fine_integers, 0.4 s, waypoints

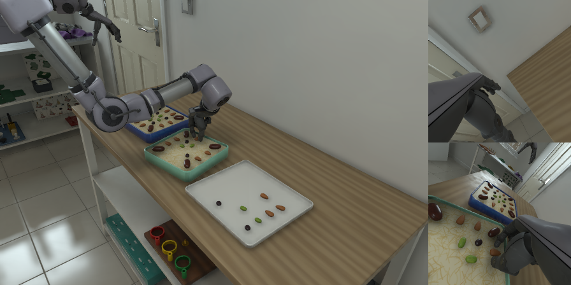R 494 -225 49, 0 0 -100, 13 99 0, 9, tips 14 30 124, 22 63 126, 5 43 72, -11 40 64, -27 37 58. L 454 443 250, 0 0 -100, -100 0 0, 96, tips 15 12 123, 26 -105 124, 5 -106 125, -16 -106 122, -40 -102 103. Base. Camera -62 -1054 613, 52 69 -51, 80 -60 1
49369,-22529,4940,1990,31336,16,852,1442,2961,12431,2185,6281,12565,500,4345,7204,-1134,3998,6410,-2703,3744,5817,45363,44311,25046,22196,-22229,7,9600,1502,1198,12309,2592,-10543,12444,500,-10619,12530,-1611,-10632,12169,-3972,-10202,10319,0,0,0

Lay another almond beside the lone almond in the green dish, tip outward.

49357,-22709,6112,1861,31344,13,992,1451,2933,12430,2146,6365,12568,500,4355,7324,-1136,4002,6512,-2706,3748,5918,45386,44303,25069,22193,-22229,8,9600,1500,1194,12310,2592,-10540,12445,500,-10616,12531,-1611,-10632,12169,-3972,-10201,10319,0,-51,1
